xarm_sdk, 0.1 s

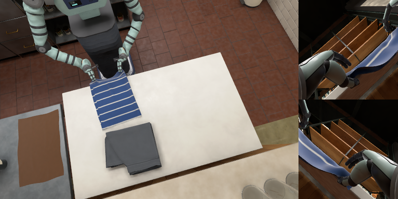R 440 -108 840, 95 22 -20, 19 10 98, 37, tips 13 14 105, 18 64 106, 4 64 105. L 430 85 833, 95 -22 -22, -20 10 -98, 41, tips 13 -12 105, 17 -64 106, 4 -67 105. Base. Camera 1020 160 1943, -28 5 -96, 30 95 -4
right.set_servo_cartesian([439.8, -108.1, 839.9, 101.7, 3.1, 103.6])
right.set_gripper_position(387)
right.move_thumb(13.1, 14.3, 104.5)
right.move_index(17.6, 63.6, 105.7)
right.move_middle(3.6, 63.5, 105.3)
left.set_servo_cartesian([430.1, 85.4, 833.1, -102.5, 2.9, -103.5])
left.set_gripper_position(432)
left.move_thumb(12.6, -11.7, 104.6)
left.move_index(17.4, -64.0, 105.7)
left.move_middle(3.5, -66.6, 105.4)
base.move(0.0, 0.0, 0.0)

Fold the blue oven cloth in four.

right.set_servo_cartesian([438.5, -107.5, 839.7, 101.6, 2.7, 103.9])
right.set_gripper_position(316)
right.move_thumb(13.1, 17.5, 104.5)
right.move_index(17.6, 60.2, 105.7)
right.move_middle(3.6, 59.5, 105.3)
left.set_servo_cartesian([428.3, 86.0, 833.2, -102.4, 2.5, -103.7])
left.set_gripper_position(390)
left.move_thumb(12.6, -10.7, 104.5)
left.move_index(17.4, -61.0, 105.7)
left.move_middle(3.5, -65.6, 105.4)
base.move(0.0, -0.1, 0.0)
